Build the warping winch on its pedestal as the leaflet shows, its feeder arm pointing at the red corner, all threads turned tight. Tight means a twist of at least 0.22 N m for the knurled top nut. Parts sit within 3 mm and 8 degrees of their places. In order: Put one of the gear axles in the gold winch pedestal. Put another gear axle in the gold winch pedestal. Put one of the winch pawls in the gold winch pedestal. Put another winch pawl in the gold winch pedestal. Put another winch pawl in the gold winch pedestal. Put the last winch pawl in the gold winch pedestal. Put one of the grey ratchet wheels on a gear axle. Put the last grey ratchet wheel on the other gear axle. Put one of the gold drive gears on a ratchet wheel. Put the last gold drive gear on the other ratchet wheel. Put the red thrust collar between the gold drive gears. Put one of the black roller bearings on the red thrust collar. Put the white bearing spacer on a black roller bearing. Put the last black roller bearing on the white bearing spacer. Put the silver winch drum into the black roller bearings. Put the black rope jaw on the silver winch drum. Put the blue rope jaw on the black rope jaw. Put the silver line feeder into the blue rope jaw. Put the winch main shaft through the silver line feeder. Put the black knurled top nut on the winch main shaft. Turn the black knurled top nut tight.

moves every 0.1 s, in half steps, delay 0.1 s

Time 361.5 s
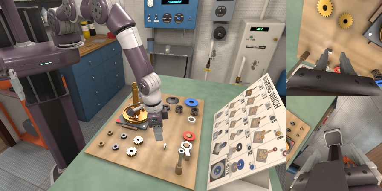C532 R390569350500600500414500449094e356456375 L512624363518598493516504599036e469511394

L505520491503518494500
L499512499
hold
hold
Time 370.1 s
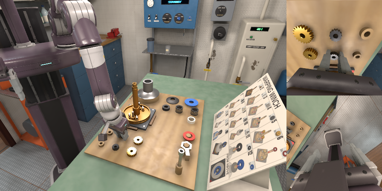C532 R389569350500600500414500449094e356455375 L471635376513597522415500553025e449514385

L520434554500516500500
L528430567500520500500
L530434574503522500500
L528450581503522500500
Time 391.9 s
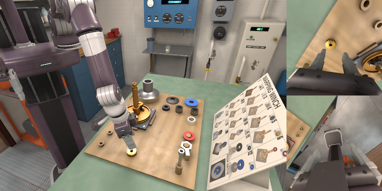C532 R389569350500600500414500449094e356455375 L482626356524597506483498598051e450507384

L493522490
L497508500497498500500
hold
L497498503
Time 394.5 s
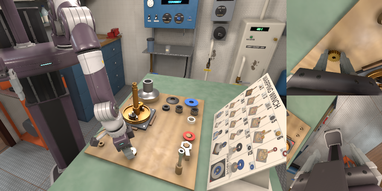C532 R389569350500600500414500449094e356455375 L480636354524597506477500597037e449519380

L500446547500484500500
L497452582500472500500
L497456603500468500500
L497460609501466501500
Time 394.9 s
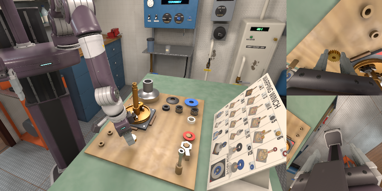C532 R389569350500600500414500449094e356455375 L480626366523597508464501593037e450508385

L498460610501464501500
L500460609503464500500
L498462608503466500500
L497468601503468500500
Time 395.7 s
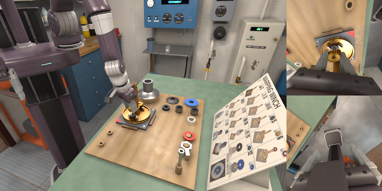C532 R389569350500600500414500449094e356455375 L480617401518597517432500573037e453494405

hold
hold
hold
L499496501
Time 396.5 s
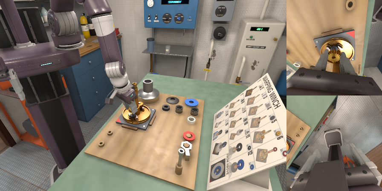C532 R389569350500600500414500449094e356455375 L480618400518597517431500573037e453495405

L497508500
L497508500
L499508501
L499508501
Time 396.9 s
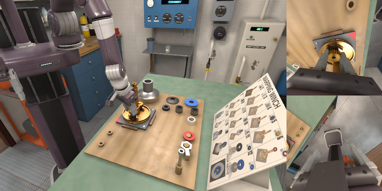C532 R389569350500600500414500449094e356455375 L480621400518597517431500573037e454498405

L497508500
L497510500
L499508501
L499508501
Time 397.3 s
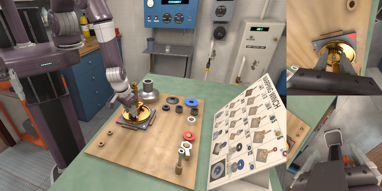C532 R389569350500600500414500449094e356455375 L480623400518597517431500573037e454500404

L497506500
hold
hold
hold
L499498501500500500510
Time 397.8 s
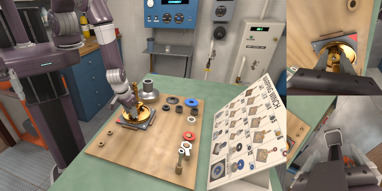C532 R389569350500600500414500449094e356455375 L480624400518597517431500573037e454502404

L499498501500500500508
hold
hold
L497486500
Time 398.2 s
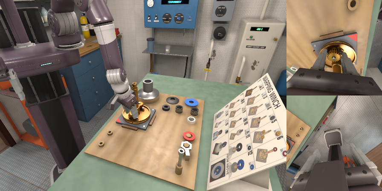C532 R389569350500600500414500449094e356455375 L481624400518597517431500573045e454502404

L499464501499498501500
L517456491493488505521
L547468476485472508500
L574486462478458512500
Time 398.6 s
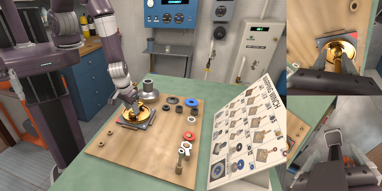C532 R389569350500600500414500449094e356455375 L483618399515598515427501568060e455496405

L589498454474450514500
L596502453471448511500
L599504452465448506500
L597506454460446501500
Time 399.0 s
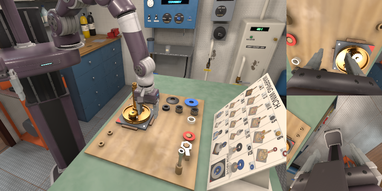C532 R390569350500600500414500449094e356455375 L503618389504600500407504538066e470498406

L600510454457446496500
L604512455453446495500
L607512455450448495500
L606512456449450499500
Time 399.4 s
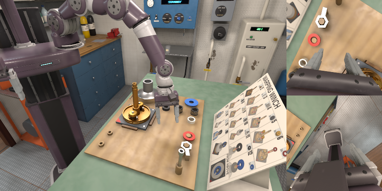C532 R389569350500600500414500449094e356455375 L524621379510596472400509497066e478509413

L602512461449454502500
L581514469458464502500
L545520481475478501500
L518520492487490499500
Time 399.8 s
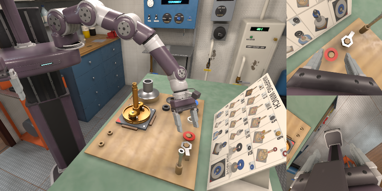C532 R390569350500600500414500449094e356455375 L543625372519584449406501467066e483527419

hold
hold
hold
hold
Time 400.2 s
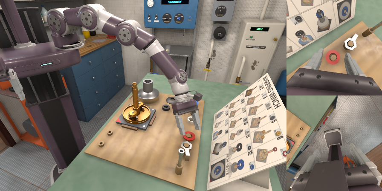C532 R389569350500600500414500449094e356455375 L544627371521582447407500464066e483534420

L499514501
L499528501500498500500
L496528502
L496518502500500500500
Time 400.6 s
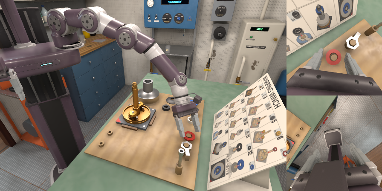C532 R390569350500600500414500449094e356455375 L544631372521582447407500464066e483537420

L496510502
L497506500
hold
hold
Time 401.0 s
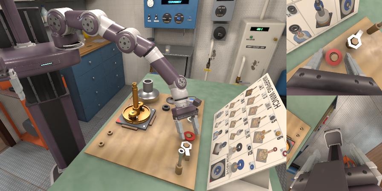C532 R389569350500600500414500449094e356455375 L544634371520582447407500464066e482541420

hold
L496496502500500500460
L496496502500500500460
L496498502500500500460
L497498500500500500490
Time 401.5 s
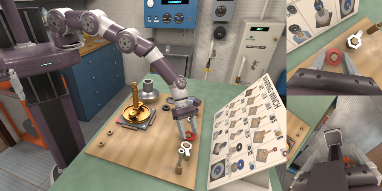C532 R390569350500600500414500449094e356455375 L544634372520582447407500464049e482541420

L497498500500500500490
L497498500499500499490
hold
hold
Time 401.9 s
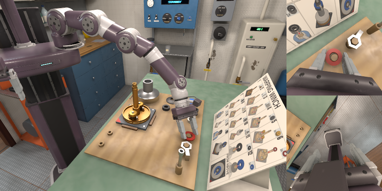C532 R389569350500600500414500449094e356455375 L544634372521582447407500464049e482541420

hold
hold
L494472503
L488444508500498500500
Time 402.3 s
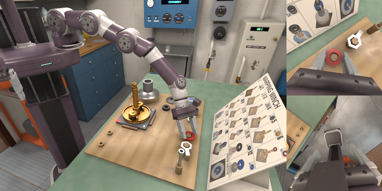C532 R389569350500600500414500449094e356455375 L544634372521582447407500464049e482541420

L471422522500494500500
L448416539501492501500
L432410549501490501500
L428412551501490501500
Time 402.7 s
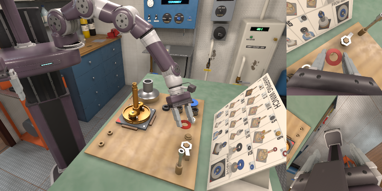C532 R390569350500600500414500449094e356455375 L537619377524582448409501459049e481521421

L428414551500490503500
L430414549500490503500
L430414549500490503500
L430414549501490501500
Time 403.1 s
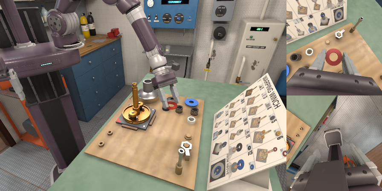C532 R389569350500600500414500449094e356455375 L523600388528582450412501452049e470498427

L427418549501490501500
L423424551500490503500
L413440553500488503500
L404458550500488503500
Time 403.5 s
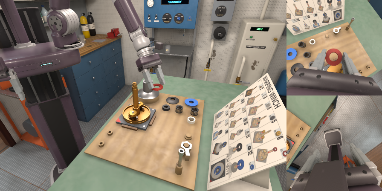C532 R389569350500600500414500449094e356455375 L509584398532582453417501445049e455480434

L397478549500490503500e425462525
Re500498500 L401496545500490503500e443470521
L430516531e474490511
L462528517501496501500e500508503
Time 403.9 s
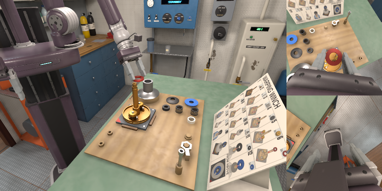C532 R389569350500600500414500449094e356455374 L489581408535582455421500438049e439471439

L486520506
hold
hold
hold
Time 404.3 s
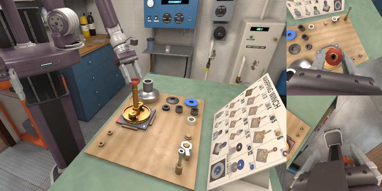C532 R390569350500600500414500449094e356456375 L486584409535583456422500438049e439472440

L497508503
L497518503
L499522501e515516498
L499520501e518514498
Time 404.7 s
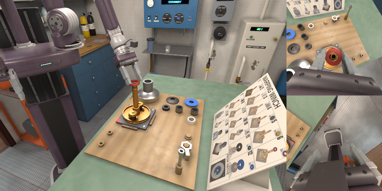C532 R389569350500600500414500449094e356456375 L486587410535583456422500438049e440474440

L499518501e518512498
L497514500e513510498
Le508506500
L497500500
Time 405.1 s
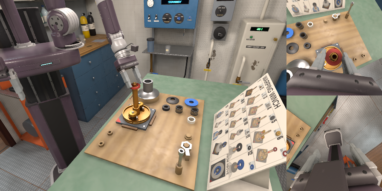C532 R390569350500600500414500449094e356456375 L486591410535583456422500438049e443477439

hold
hold
L499522501
L497548500
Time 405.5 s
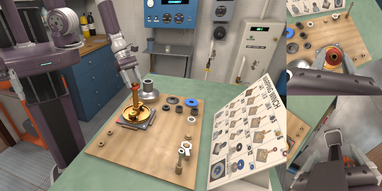C532 R389569350500600500414500449094e356455375 L486591410535583456422500438049e444477439

L497564500
L499566501
L499568501
L497568500e537562496
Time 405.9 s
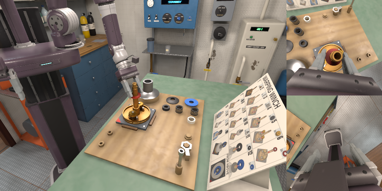C532 R389569350500600500414500449094e356455375 L486605410534583456422499438049e449487438

Re500502500 L497558500e534554496
Re501500499 L499548501e523546496
L499532501e518532498
L497518500
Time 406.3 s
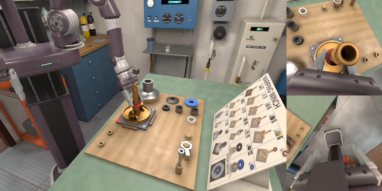C532 R390569350500600500414500449094e356455375 L486617410534583456422499438049e455499437

L497508500
hold
hold
hold
L496498502500500500510
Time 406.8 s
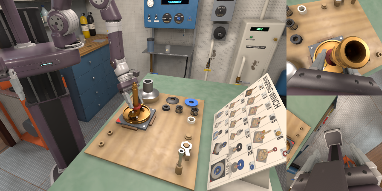C532 R389569350500600500414500449094e356455375 L486619410535583456422499438049e457502437

hold
hold
hold
L493486507
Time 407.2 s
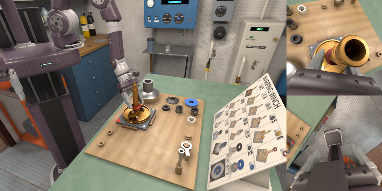C532 R389569350500600500414500449094e356455375 L486619410535583456422499438059e457502437

L484466518
L481452535500500500494
L482452554
L502466568500498500500
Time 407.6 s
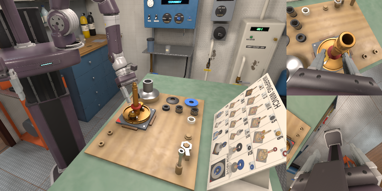C532 R390569350500600500414500449094e356455375 L483612415535583456422500438053e455496440

L535488571
L567506551500496500500
L594516516
L609518489500496500500
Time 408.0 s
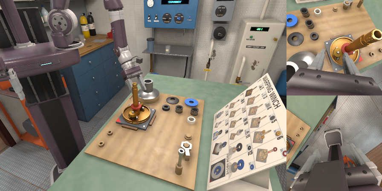C532 R389569350500600500414500449094e356455375 L492610426536582456423499436053e457493451

L612516479
L611514477501496499500
L610514479500496497500
L610514479500496497500
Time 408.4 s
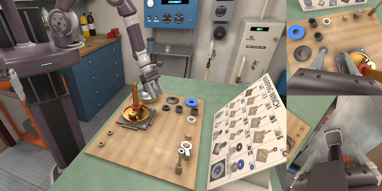C532 R390569350500600500414500449094e356455375 L516615422536583457424499435053e469500447

L611516480500496497500
L612516479501496499500
L612516479501496499500
L610514479500496497500
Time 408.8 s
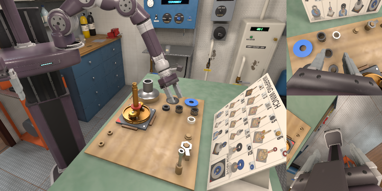C532 R390569350500600500414500449094e356455375 L540619418537583458426499433053e480510444

L607514479500496497500
L586518484500496497500
L552524491500496497500
L523522496
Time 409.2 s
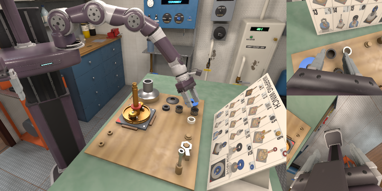C532 R390569350500600500414500449094e356455375 L560623414538583459427500432053e488524441

hold
hold
hold
hold
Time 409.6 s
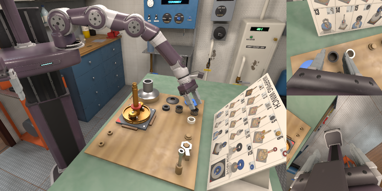C532 R389569350500600500414500449094e356455375 L562626414539582459428500431053e488530441

hold
L497516500
L497532500
L497536500
L499526501500500500500
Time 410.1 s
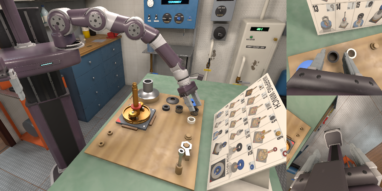C532 R389569350500600500414500449094e356455375 L562629413539582459428500431053e488534440

L499516501
L499506501
hold
hold
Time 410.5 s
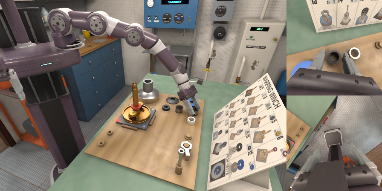C532 R390569350500600500414500449094e356455375 L562634413539582459427500431053e487540441

L496498502500500500460
L496498502500500500460
L497496500500500500460
L497496500500500500490
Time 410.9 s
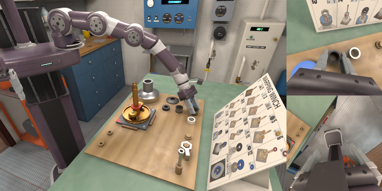C532 R389569350500600500414500449094e356455375 L562634414539582459427500431037e487540441

L497496500500500500490
L496496502500500500490
hold
hold
hold
